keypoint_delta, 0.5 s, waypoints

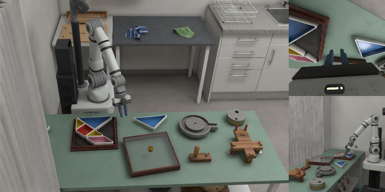R -85 1330 1527, 17 92 -35, 88 2 48, 22. Base. Camera 1419, 2 61 79, 100 -3 0

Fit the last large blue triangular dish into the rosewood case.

R559499503564503534520501563
